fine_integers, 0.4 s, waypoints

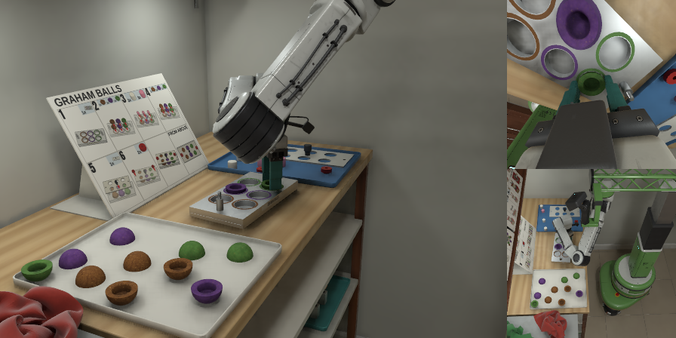R 547 -69 41, 0 1 -100, 64 -77 -1, 49. Base. Camera 128 958 448, 39 -86 -32, -91 -41 -1
54692,-6948,4111,-29461,-10667,-3,4891,0,0,0

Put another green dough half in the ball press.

54759,-6813,4439,-29525,-10696,-9,6391,7,4,-3
